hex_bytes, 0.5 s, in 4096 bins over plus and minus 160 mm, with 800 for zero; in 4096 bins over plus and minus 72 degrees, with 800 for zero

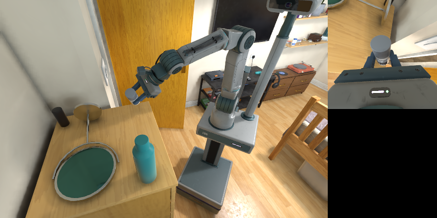R -136 395 551, -71 70 3, -45 -49 74, 40. Camera 481, -1 64 76, 100 2 0

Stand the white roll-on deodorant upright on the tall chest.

7DF8228677DD8C7B3FB99
